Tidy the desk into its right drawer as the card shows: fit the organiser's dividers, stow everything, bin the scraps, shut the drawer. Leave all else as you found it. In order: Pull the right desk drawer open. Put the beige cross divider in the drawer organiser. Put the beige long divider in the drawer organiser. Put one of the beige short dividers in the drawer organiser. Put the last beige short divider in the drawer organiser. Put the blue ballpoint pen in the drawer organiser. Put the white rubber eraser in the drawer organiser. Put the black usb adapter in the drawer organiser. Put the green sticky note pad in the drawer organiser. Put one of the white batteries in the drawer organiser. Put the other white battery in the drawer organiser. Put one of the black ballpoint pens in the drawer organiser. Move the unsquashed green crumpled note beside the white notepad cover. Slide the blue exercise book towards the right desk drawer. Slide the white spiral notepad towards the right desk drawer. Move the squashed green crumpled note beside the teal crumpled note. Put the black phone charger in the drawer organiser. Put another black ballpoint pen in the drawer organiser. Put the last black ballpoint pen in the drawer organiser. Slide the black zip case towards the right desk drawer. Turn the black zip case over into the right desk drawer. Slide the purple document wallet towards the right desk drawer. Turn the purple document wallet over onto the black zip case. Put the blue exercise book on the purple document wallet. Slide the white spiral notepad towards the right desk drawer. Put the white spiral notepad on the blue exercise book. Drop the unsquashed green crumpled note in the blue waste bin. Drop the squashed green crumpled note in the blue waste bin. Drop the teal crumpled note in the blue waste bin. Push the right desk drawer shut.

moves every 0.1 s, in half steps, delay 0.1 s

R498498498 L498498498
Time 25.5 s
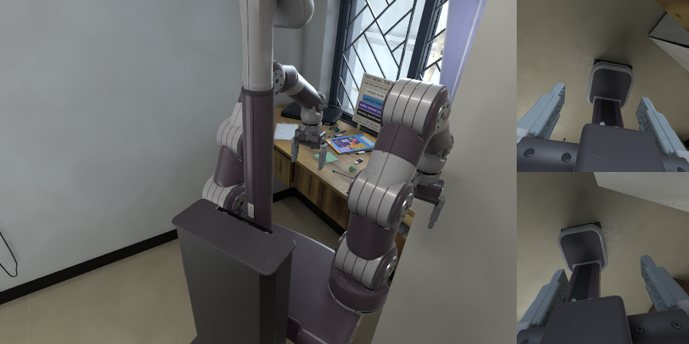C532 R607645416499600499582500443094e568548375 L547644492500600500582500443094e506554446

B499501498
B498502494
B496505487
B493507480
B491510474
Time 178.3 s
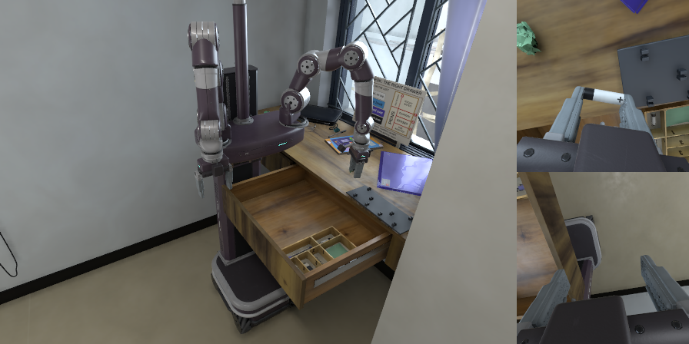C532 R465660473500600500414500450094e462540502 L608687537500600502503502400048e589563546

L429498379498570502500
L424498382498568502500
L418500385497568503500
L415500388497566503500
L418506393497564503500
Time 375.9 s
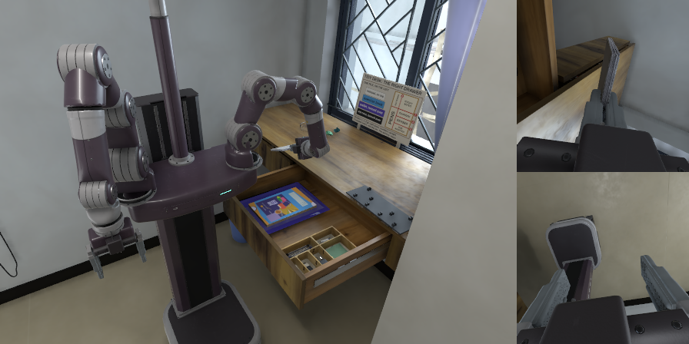C532 R414660390500600500414500449094e411541421 L542671573464544582482410540008e538583512

L463496373489490495500
L465500375490490498500
L463506373494492499500
L464516379498492500500
L465534385500492500500
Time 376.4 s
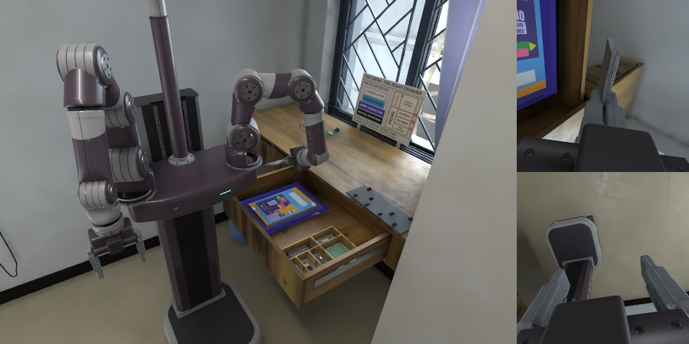C532 R414660390500600500414500449094e411541421 L533670539461553575475415547008e535574493

L471550403498492500500
L480536442
L490514479
L496502499500498500500
hold
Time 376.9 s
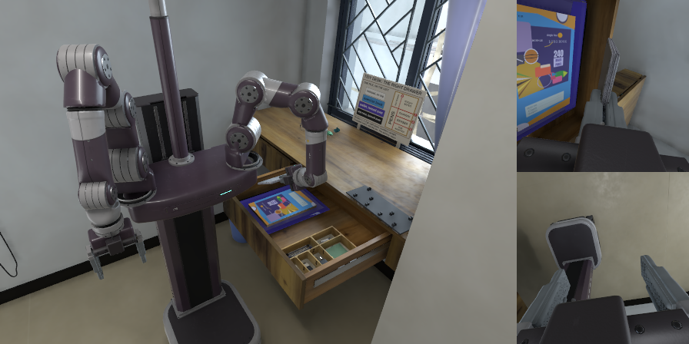C532 R414660390500600500414500449094e411541421 L527679519458554573473416547008e538580479

hold
L500520502
L499544504
L496564507
L493576511
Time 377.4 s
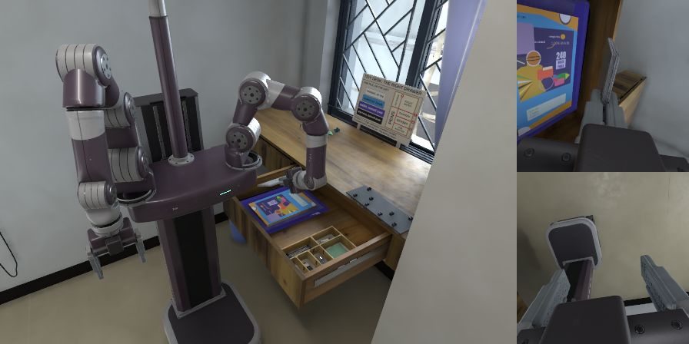C532 R414660390500600500414500449094e411541421 L527683520457553573474415546008e540585479

L491576514
L488570518
Re500500498 L487564520e502562517
L487558522
L488546516
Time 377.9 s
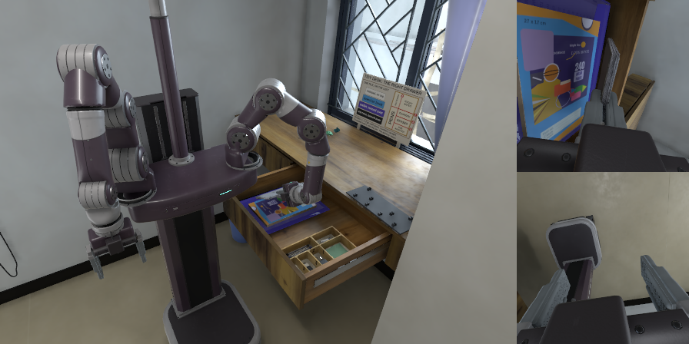C532 R414660390500600500414500449094e411541421 L525703524457553573474415546008e545604482

L492538508500502498525
L498530500
L503528495500500500533
L506532491498500500500
L507540489493500496537
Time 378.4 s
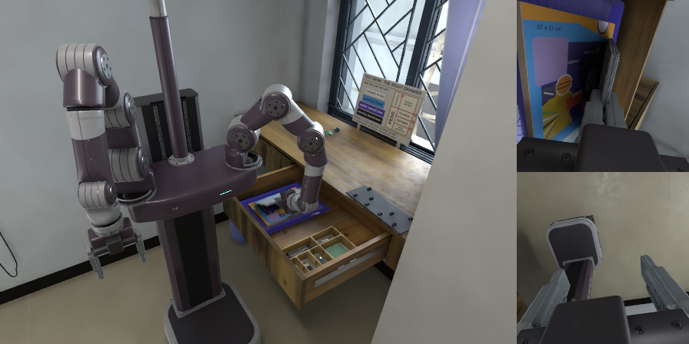C532 R414660390500600500414500449094e411541421 L524712526457551574474414544008e546614482

L509534486480500489500
L510512482473500484512
L511502478469500483500
L510500476471500483504
L512498474482500490500
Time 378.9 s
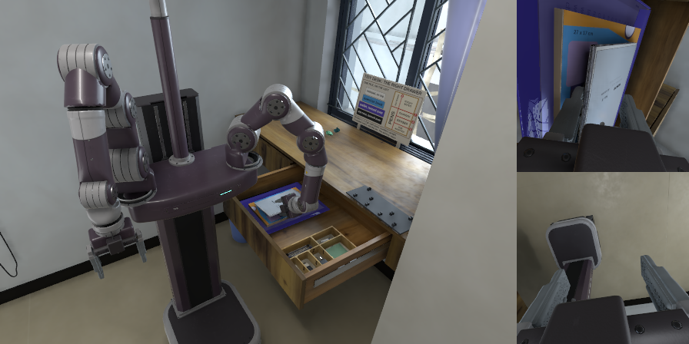C532 R414660390500600500414500449094e411541421 L527719522462565566467424556049e545612483

L514496474
L510498484498500500500
hold
hold
hold
